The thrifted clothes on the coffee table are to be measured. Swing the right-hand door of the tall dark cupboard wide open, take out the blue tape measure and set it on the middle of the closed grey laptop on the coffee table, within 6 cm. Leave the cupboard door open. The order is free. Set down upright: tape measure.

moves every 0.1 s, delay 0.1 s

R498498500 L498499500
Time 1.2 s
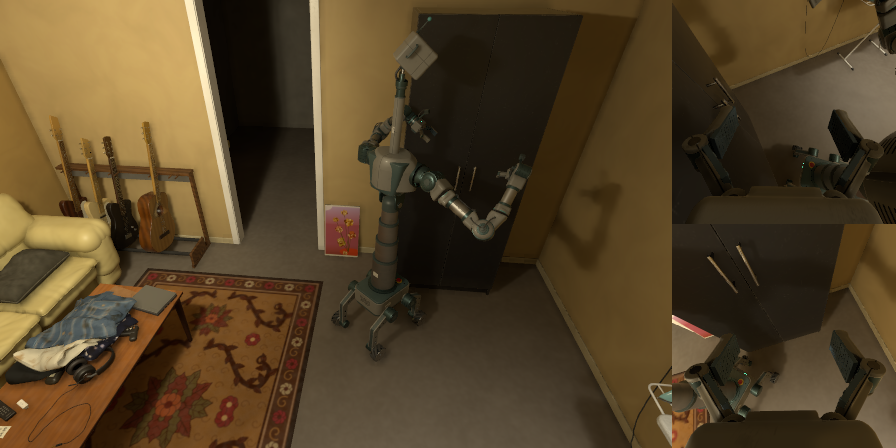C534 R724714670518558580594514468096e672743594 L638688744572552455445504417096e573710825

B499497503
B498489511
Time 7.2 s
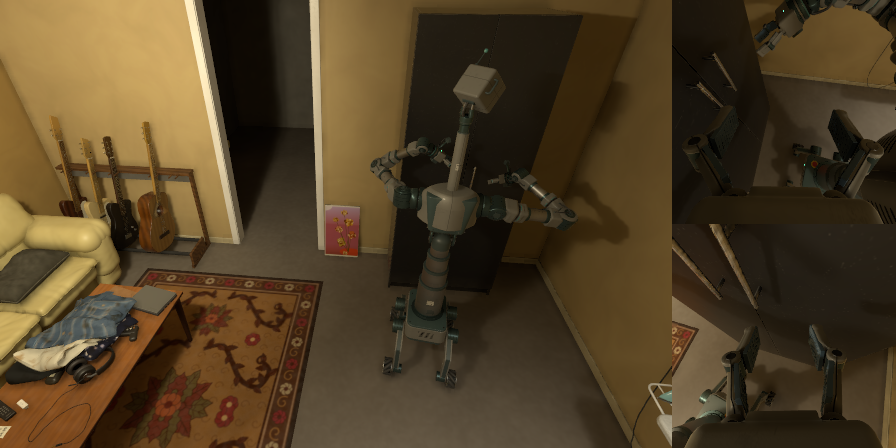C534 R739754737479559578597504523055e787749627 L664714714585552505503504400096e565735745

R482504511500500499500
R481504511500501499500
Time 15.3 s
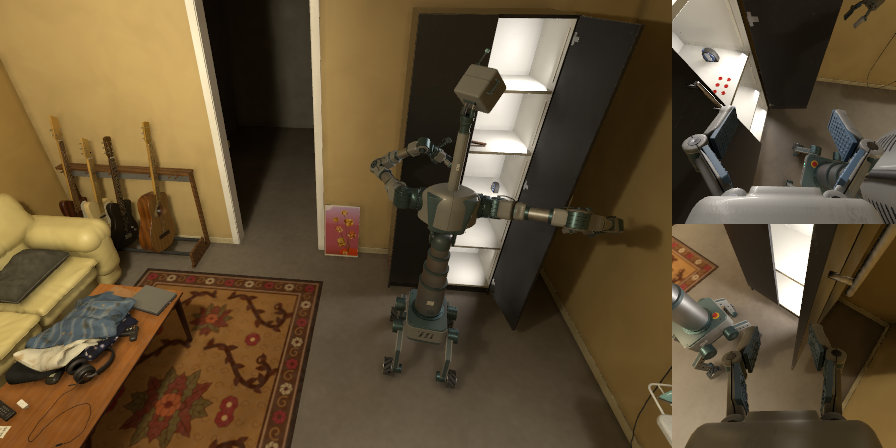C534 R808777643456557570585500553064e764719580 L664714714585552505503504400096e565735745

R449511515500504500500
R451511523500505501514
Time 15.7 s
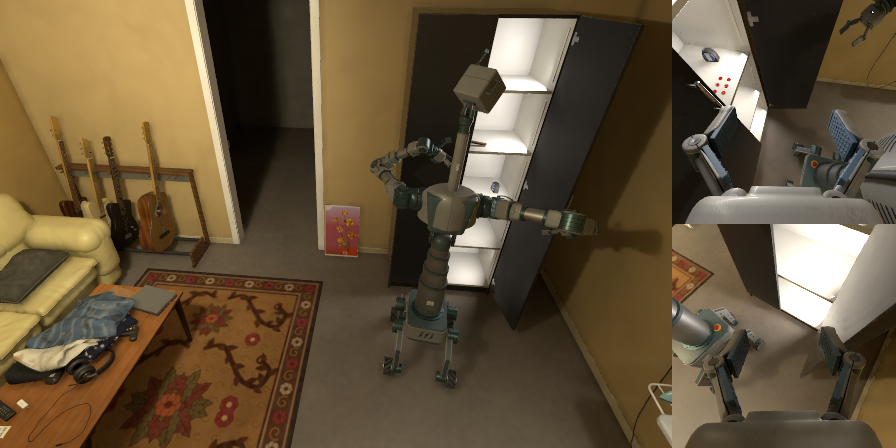C534 R787783651461556573588500547084e752715570 L664714714585552505503504400096e565735745

R473508546501509500500
R480507551501509500500
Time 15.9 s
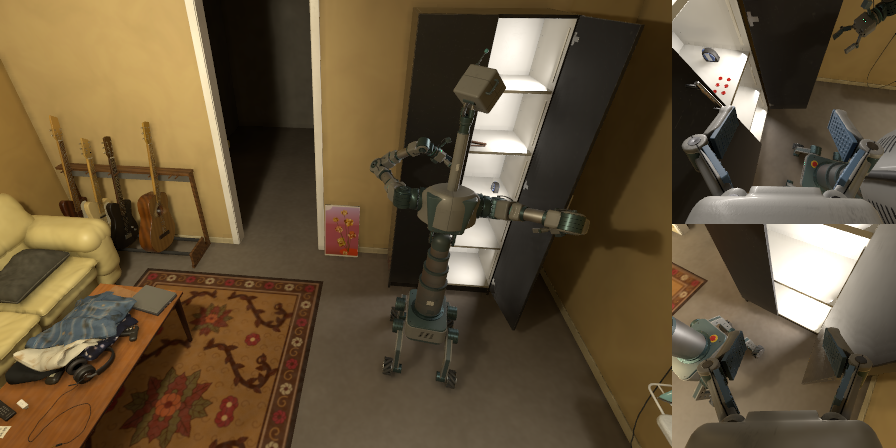C534 R781785660466556576591500541084e751715569 L664714714585552505503504400096e565735745

R486506554501510500500
R489506554501510500500
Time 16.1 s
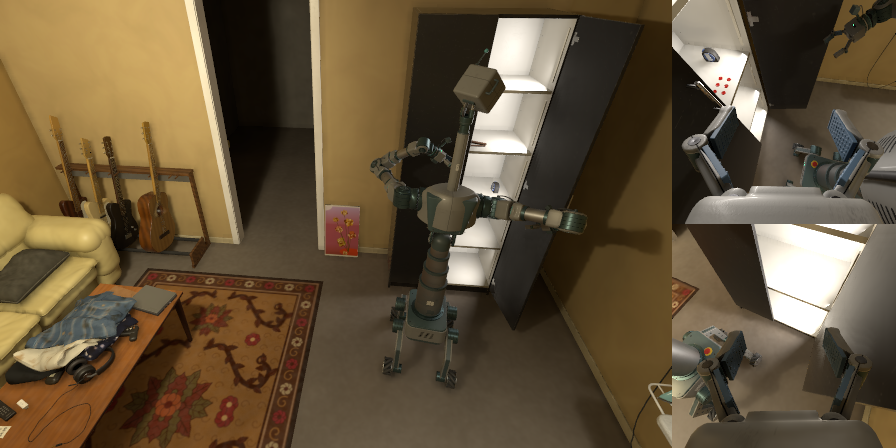C534 R777787671471555578594500535084e754716571 L664714714585552505503504400096e565735745

R489505554501510500500
R489505555502511500500
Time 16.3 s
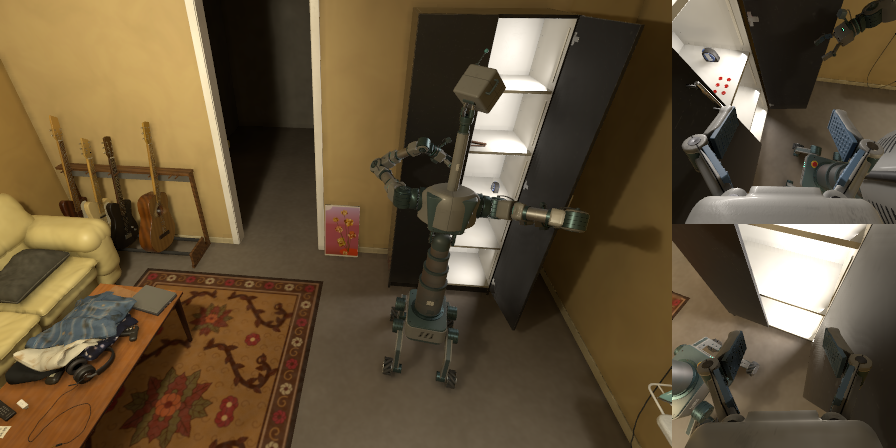C534 R775789682477555580596500528084e759717575 L664714714585552505503504400096e565735745

R490505554502511500500
R491504555501510500500
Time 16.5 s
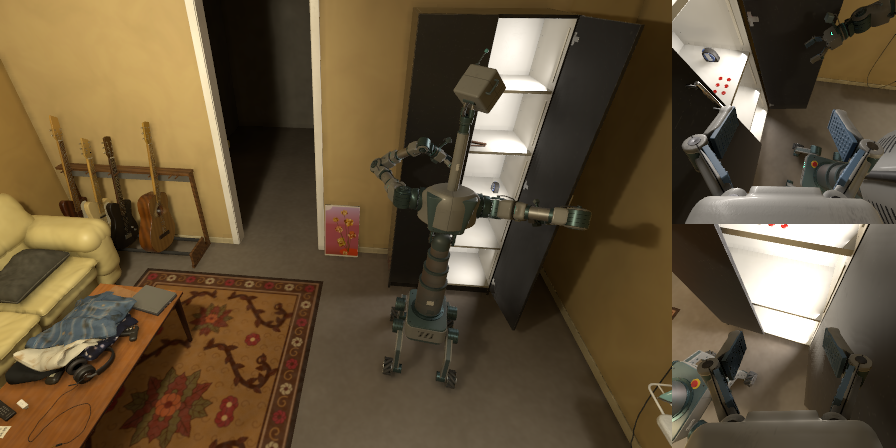C534 R773791694483554582598500520084e766718581 L664714714585552505503504400096e565735745

R493502556501510499500
R494502557501510499500
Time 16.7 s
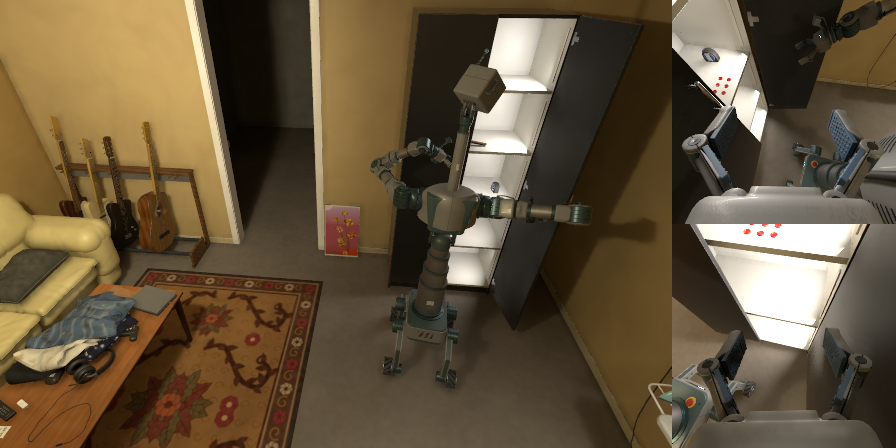C534 R772792705489554583599500513084e772719591 L664714714585552505503504400096e565735745

R496501556501510500500
R497501556502510501500e522519551
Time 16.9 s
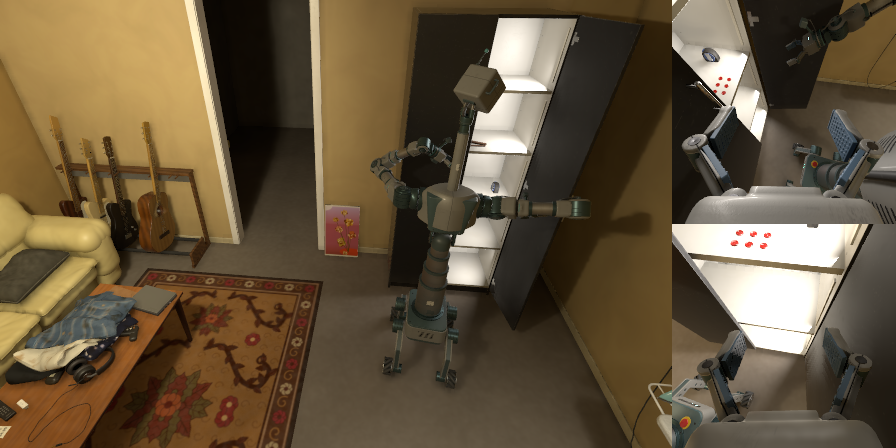C534 R772793717495554584600499506084e779719602 L664714714585552505503504400096e565735745

R500500555502509500500e518535541
R502498554502509500500
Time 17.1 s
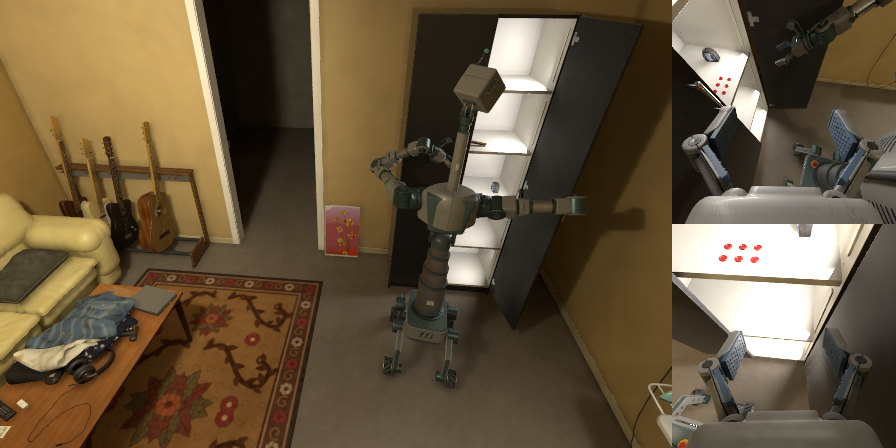C534 R771794729500554584600500500084e783722614 L664714714585552505503504400096e565735745

R505498554502510500500
R508498553501510500500
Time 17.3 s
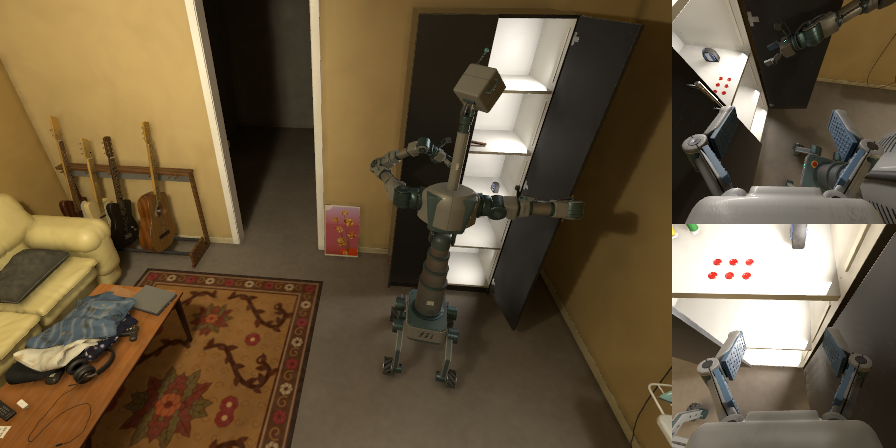C534 R772794741505553585600500494084e786732621 L664714714585552505503504400096e565735745

R507498554500509500500
R504496557501508500500
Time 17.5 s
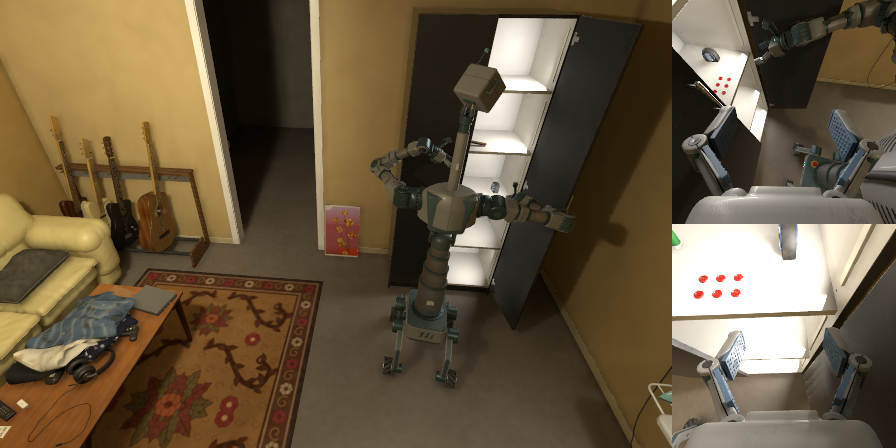C534 R774794752511553584599500487084e786752626 L665714714585552505503504400096e565735745

R503496557501508500500e478554560
R504497556501508500500
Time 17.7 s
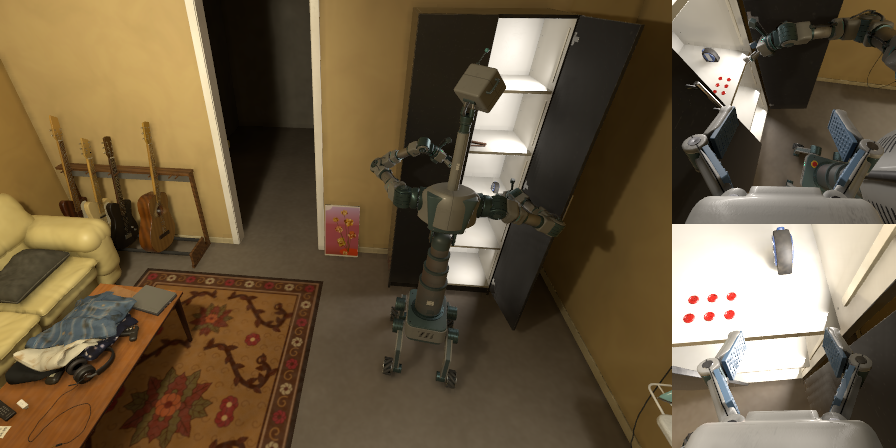C534 R775794764515553583598500482084e782767637 L665714714585552505503504400096e565735745

R504497556501509500500
R504496556501509500500
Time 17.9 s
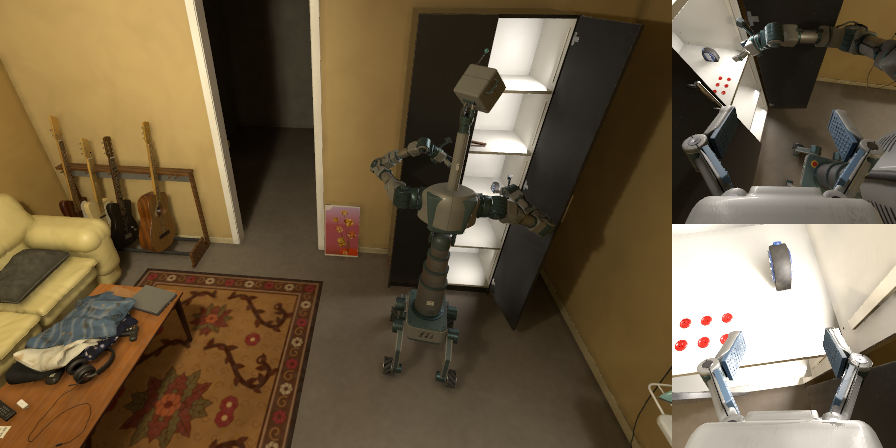C534 R776794776520554582597500477084e778776649 L664714714585552505503504400096e565735745

R504497554501508500500
R503497549501508499500
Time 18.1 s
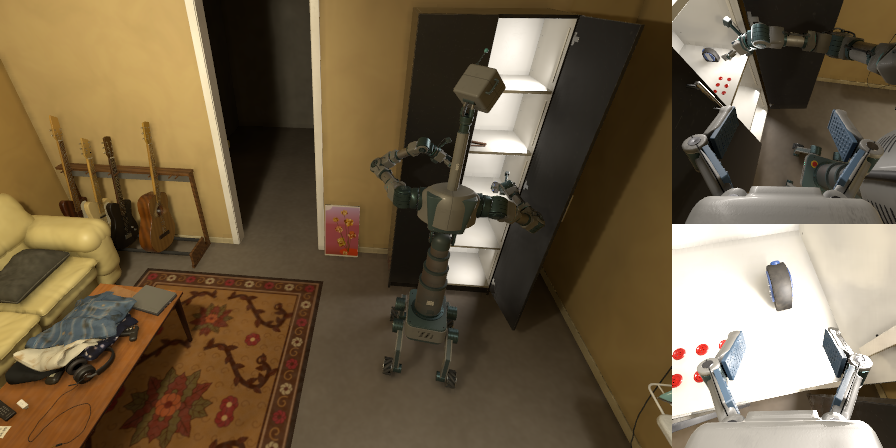C534 R777794788524554581596500471084e772779662 L664714714585552505503504400096e565735745

R502497538501506499500
R501496525501504500500
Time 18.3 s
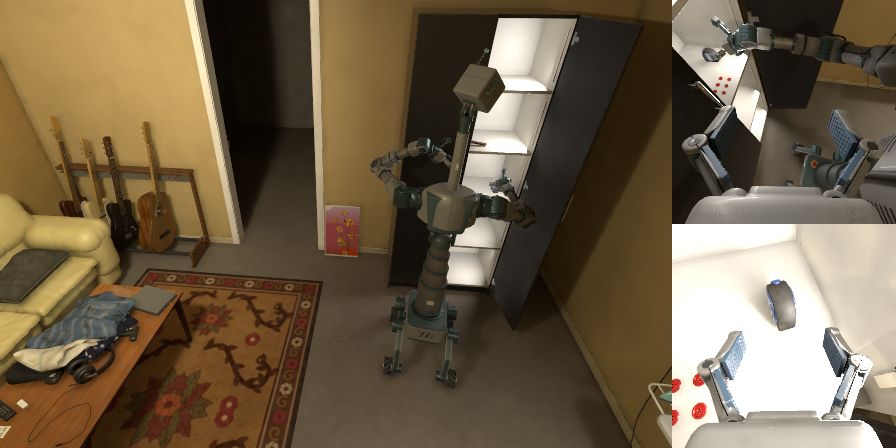C534 R778794798529553580594500466084e767779673 L664714714585552505503504400096e565735745

R500497512
hold
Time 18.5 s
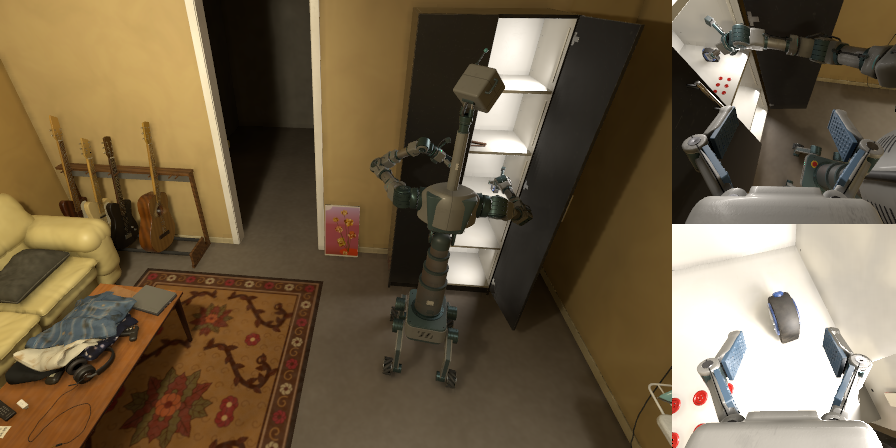C534 R779794802530553579593500464084e764778679 L664714714585552505503504400096e566734745

hold
R499497499500501500500
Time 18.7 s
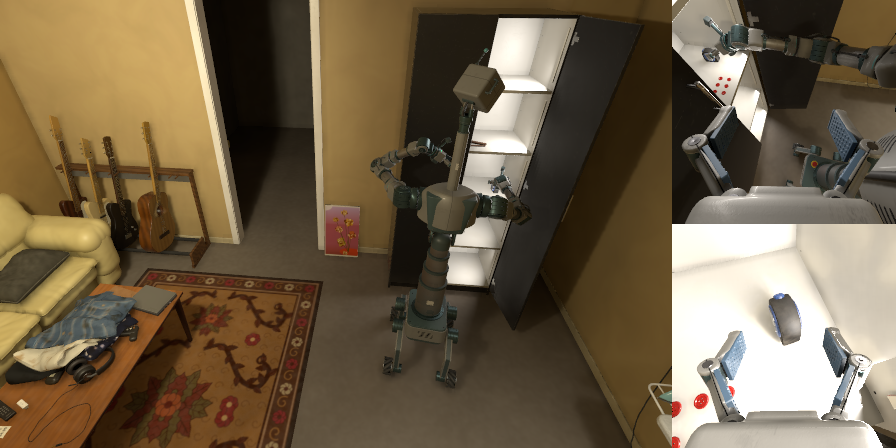C534 R779794802530553579593500464084e763778680 L664714714585552505503504400096e566734745

hold
hold
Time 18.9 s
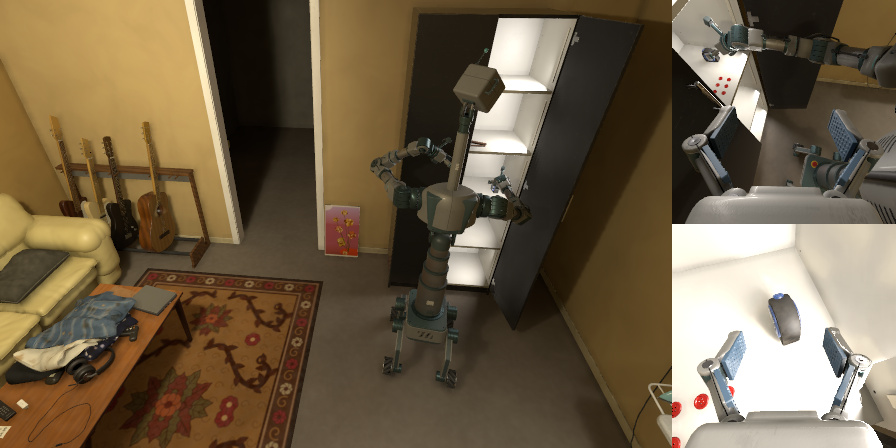C534 R779794802531553579593500463084e763779680 L664714714585552505503504400096e566734745

R503507508
R506515516
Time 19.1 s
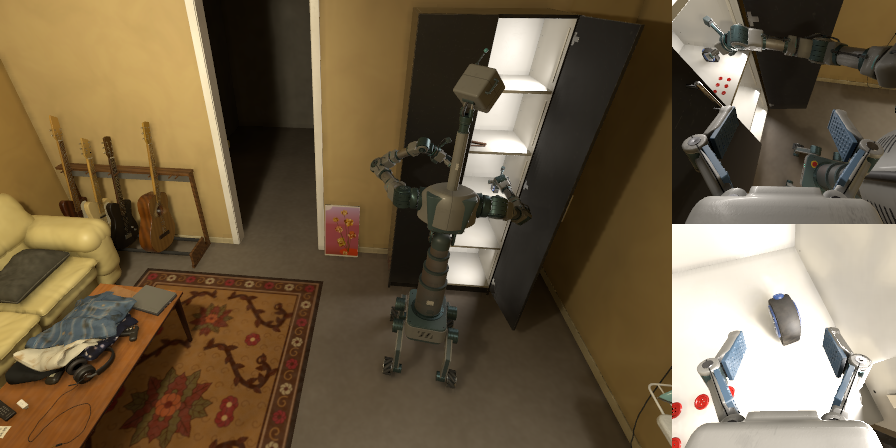C534 R779794803531553579593500463084e763778681 L664714714585552505503504400096e566734745

R507521522
R507521523
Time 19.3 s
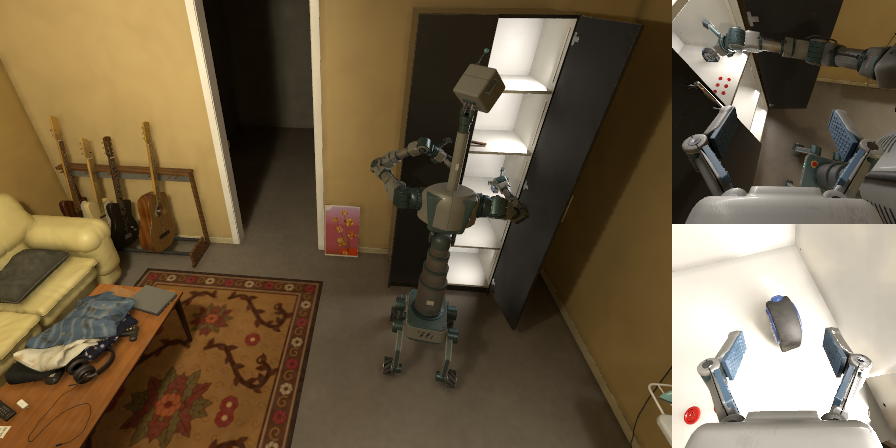C534 R781799807531553579593500463084e761778684 L664714714585552505503504400096e566734745

R507518522
R507514519501500500460
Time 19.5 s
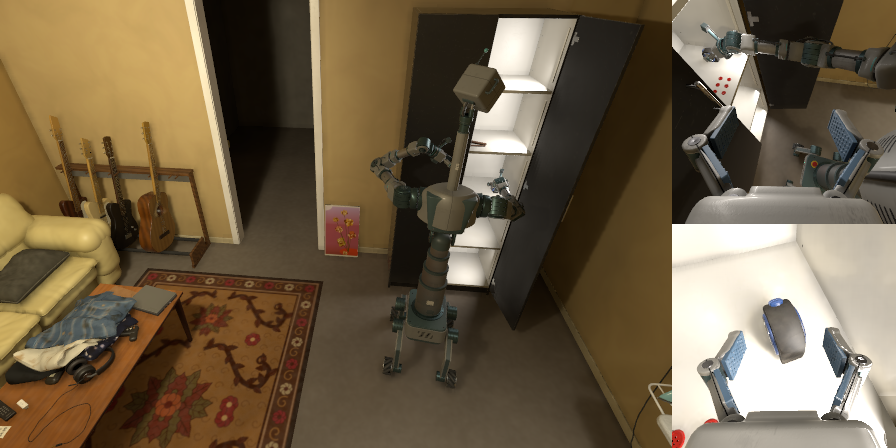C534 R783804812531553579593500463084e757777689 L664714714585552505503504400096e566734745

R505510515501500500460
R503507511500500499460
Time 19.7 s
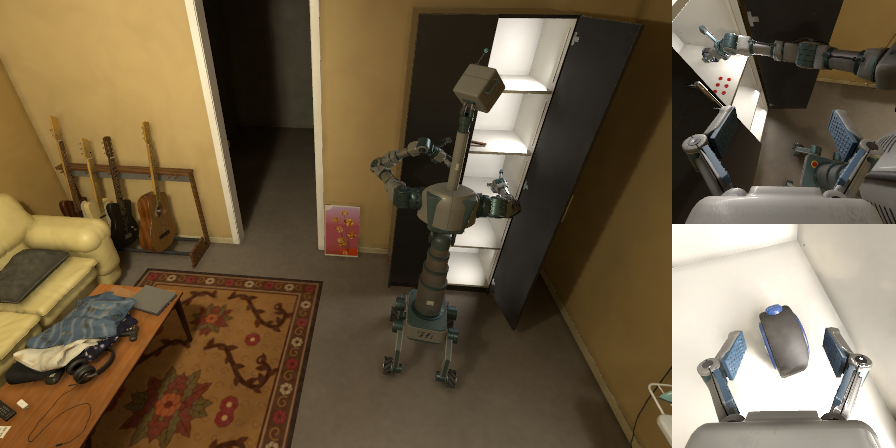C534 R785807817531553579593501463082e753775694 L664714714585552505503504400096e566734745

R501503505500500499460
R499499501500500500460
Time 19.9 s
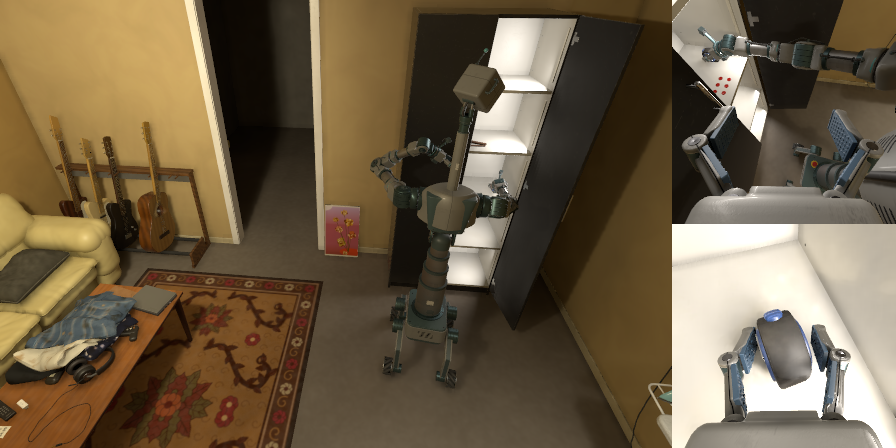C534 R786808819531553579593500464050e750773697 L664714714585552505503504400096e566734745

R499498498500500500460
R498498498
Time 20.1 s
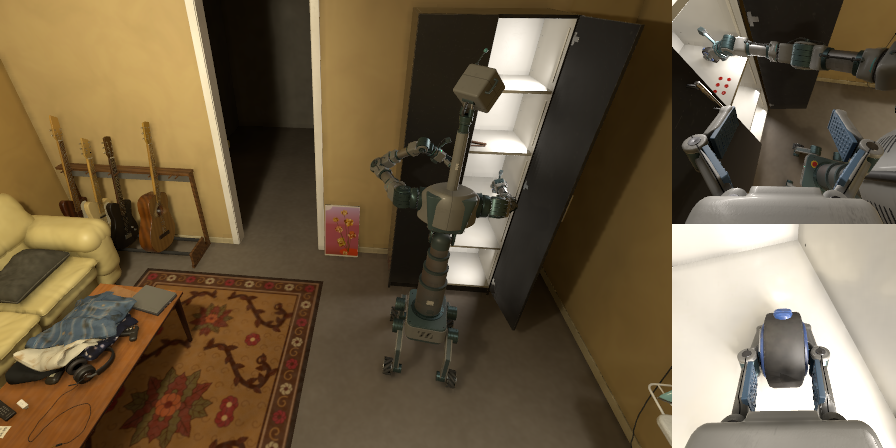C534 R786809819531553579593500464031e749773698 L664714714585552505503504400096e566734745

hold
hold
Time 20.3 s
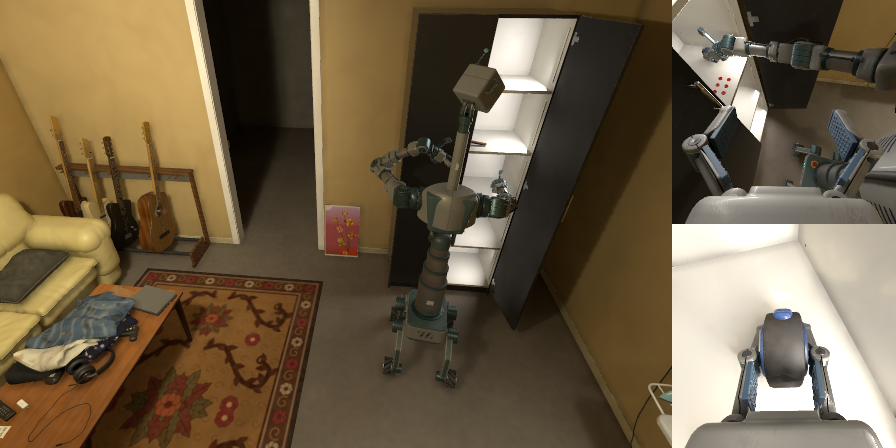C534 R786809819531553579593500464031e749773698 L664714714585552505503504400096e566734745

hold
R497485494
R494473489
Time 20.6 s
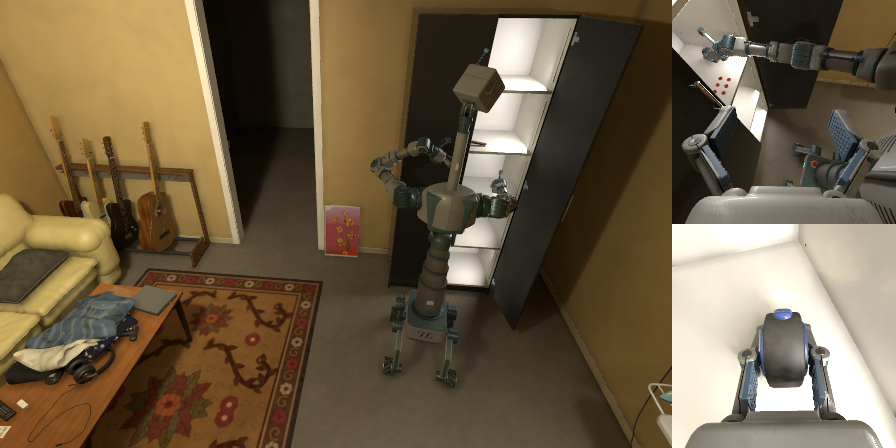C534 R786808819531553579593500464031e749773698 L664714714585552505503504400096e566734745

R489467479501499500500e519510478
R482471469501498500500e521515470
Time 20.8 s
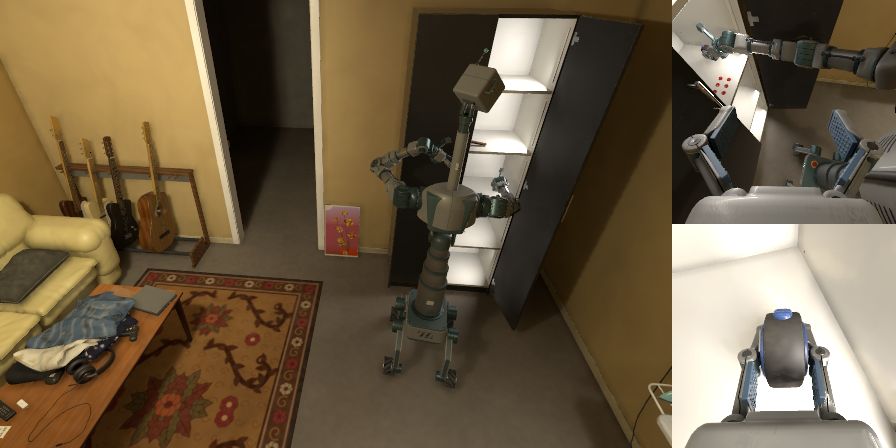C534 R784803816531553579593500464031e752774695 L664714714585552505503504400096e566734745

R476482460500497500500e522518464
R471490456500497500500
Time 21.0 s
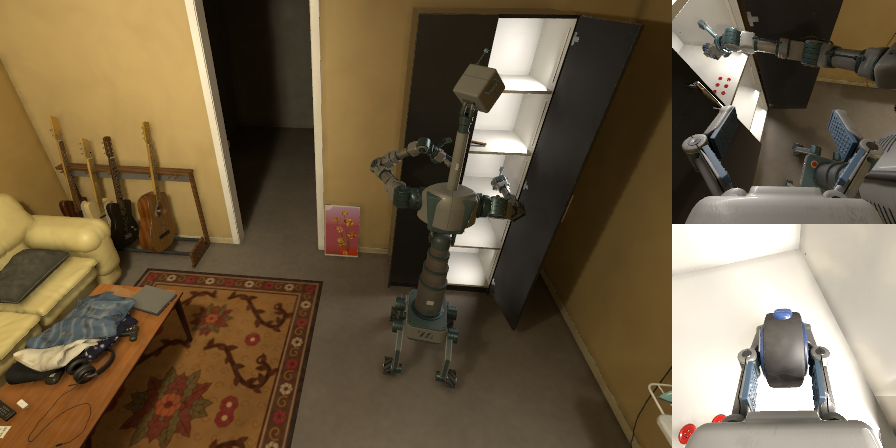C534 R780798809530553580594500465031e757777688 L664714714585552505503504400096e566734745

R470496454500496500500
R470495455501496500500
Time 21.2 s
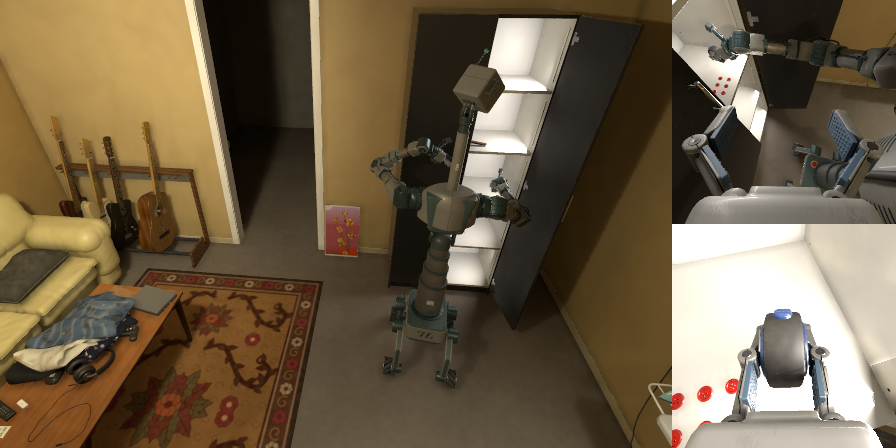C534 R774797800528553580595500467031e762781679 L664714714585552505503504400096e566735745

R469496454500496501500
R468496454500496500500
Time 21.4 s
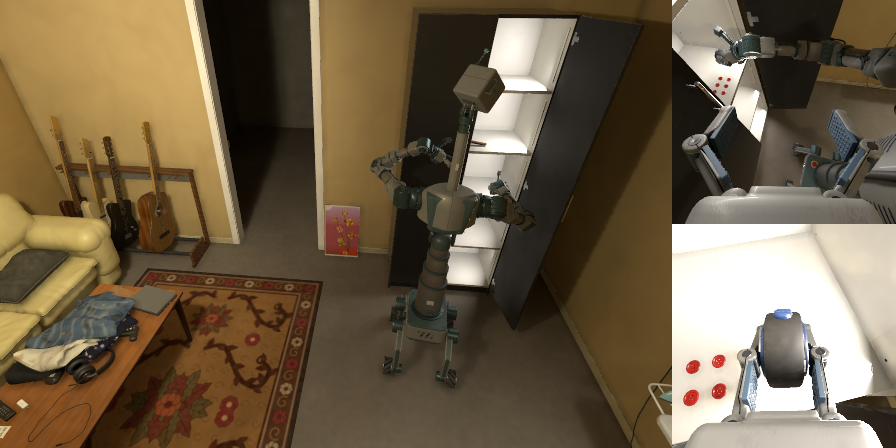C534 R767797790525552581595500470031e766783670 L664714714585552505503504400096e566735745

R468496455500496500500
R466497456500495500500e507503470
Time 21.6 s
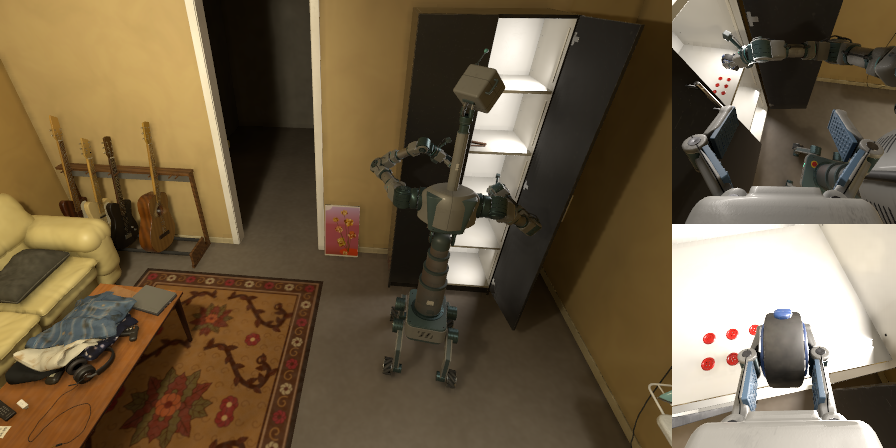C534 R761797780523552582596500473031e769784662 L664714714585552505503504400096e566735745

R463498459500495500500
R459498462500495500500
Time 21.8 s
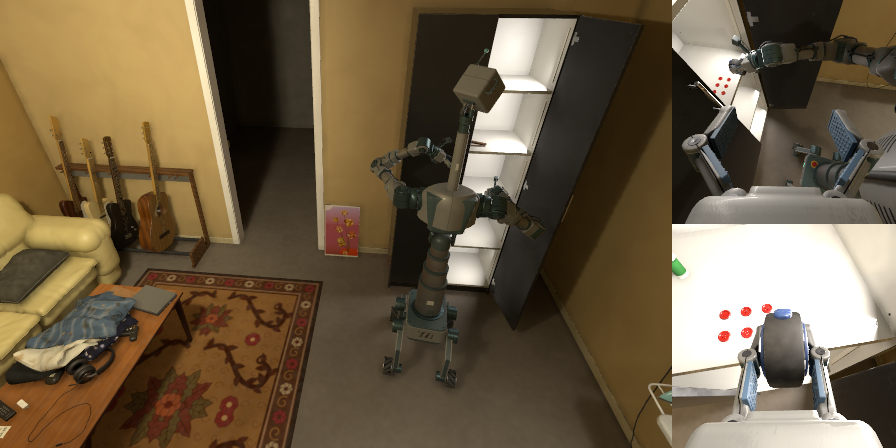C534 R754797771520553583597500477031e771784655 L664714714585552505503504400096e566735745

R455500466500494500500
R453501470500493500500
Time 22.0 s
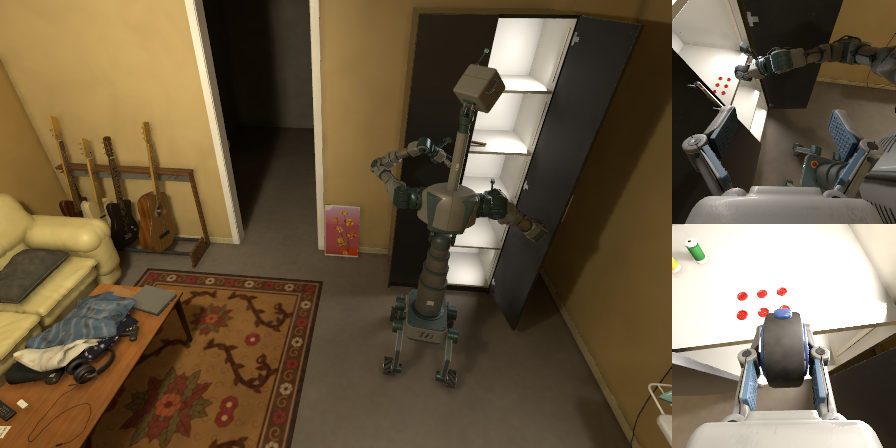C534 R745797763517552583598500480031e772785650 L664714714585552505503504400096e566735745

R453501473500493500500
R454501475500494500500
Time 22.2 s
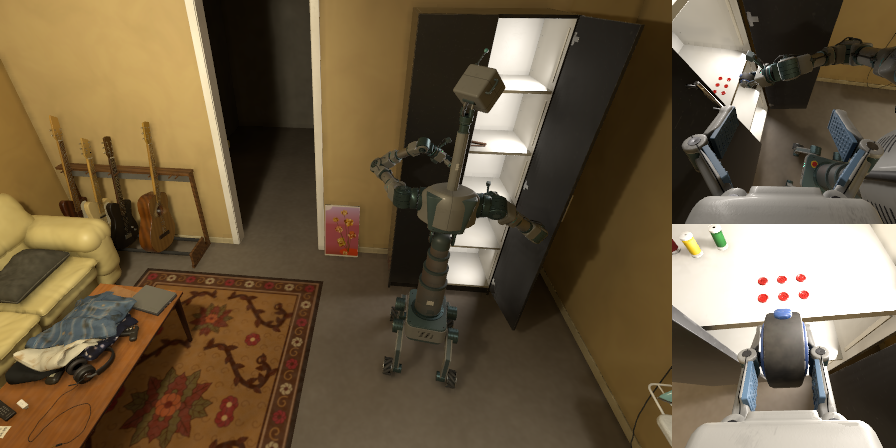C534 R735798757513553584599500485031e772786648 L664714714585552505503504400096e566735745

R464500481500495500500
R475499487e493510501
